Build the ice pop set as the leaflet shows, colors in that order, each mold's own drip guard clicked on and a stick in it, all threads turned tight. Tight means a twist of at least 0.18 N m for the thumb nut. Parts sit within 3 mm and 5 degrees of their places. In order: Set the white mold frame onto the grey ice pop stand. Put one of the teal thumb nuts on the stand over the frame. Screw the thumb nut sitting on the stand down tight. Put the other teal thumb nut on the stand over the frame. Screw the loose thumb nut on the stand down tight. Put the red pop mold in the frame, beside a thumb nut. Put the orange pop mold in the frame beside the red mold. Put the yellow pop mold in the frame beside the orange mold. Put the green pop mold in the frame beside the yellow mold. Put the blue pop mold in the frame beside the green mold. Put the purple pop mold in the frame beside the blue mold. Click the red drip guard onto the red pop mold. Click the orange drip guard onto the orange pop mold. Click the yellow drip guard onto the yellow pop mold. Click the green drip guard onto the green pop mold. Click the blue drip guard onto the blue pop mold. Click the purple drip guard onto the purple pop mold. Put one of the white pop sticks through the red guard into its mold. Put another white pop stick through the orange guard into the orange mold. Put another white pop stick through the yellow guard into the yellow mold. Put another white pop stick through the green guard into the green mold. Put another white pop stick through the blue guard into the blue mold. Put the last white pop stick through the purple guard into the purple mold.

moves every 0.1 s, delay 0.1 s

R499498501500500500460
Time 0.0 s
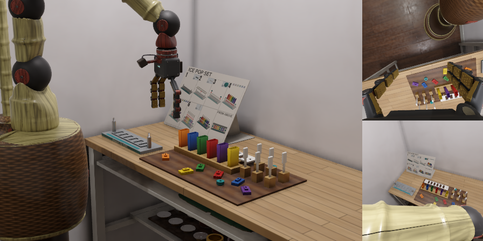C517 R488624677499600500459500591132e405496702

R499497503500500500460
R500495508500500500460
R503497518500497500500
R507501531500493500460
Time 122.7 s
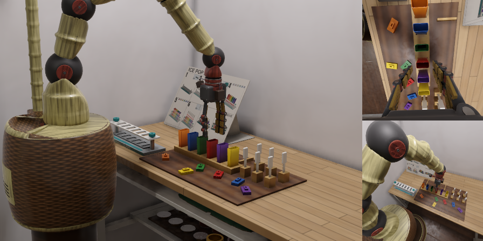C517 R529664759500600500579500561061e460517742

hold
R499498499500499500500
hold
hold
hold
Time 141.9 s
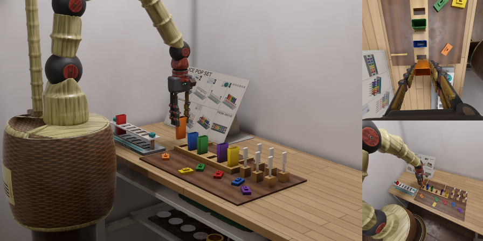C517 R497661796501600500421501439042e440509758

R458488525
R457491527501501501500
R454494527
R453496528501501501500
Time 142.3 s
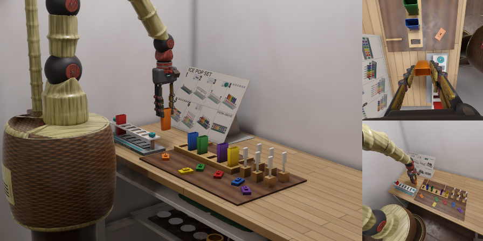C517 R480657807501600499421501439042e430506761

R453496528
R453496529501501501500
R454496528
R456498526
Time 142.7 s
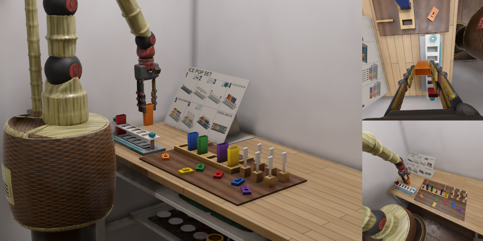C517 R461655819502600499420501440042e421505764

R460499524
R465500521501501502500
R472502517
R479504512
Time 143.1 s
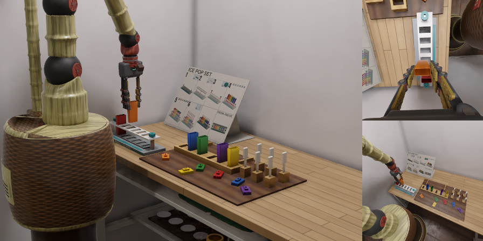C517 R446655829501600499419501441042e416506768

R487504507
R493503503
R497502501500500500500
hold
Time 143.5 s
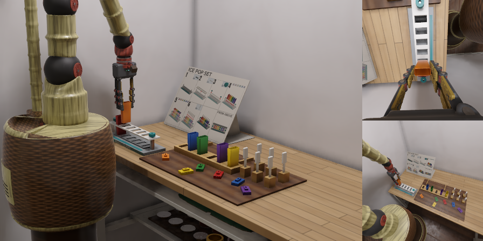C517 R441658832500600500419500441042e416507771

hold
hold
hold
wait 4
R500501499
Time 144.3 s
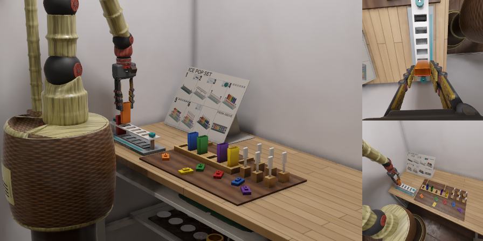C517 R441658832500600499419500441042e416507771

R500505499
R500508498
R500508498500499500500
R499506498
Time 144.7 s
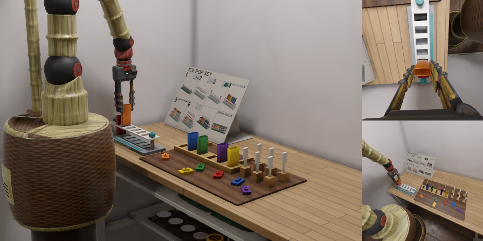C517 R441661832500600499420500441042e417508773

R499504499500500500500
hold
hold
hold
